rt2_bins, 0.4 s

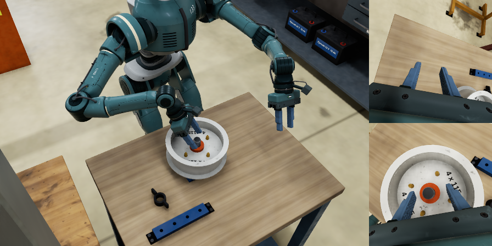R 469 -231 145, 43 27 -86, 57 -82 2, 66. L 670 7 204, 48 -29 -83, -21 -95 22, 42. Base. Camera 1050 -805 1137, -50 44 -75, 66 75 0

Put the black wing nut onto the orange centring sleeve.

0 138 82 148 105 145 175 0 128 128 128 128 128 128 159 128 128 128
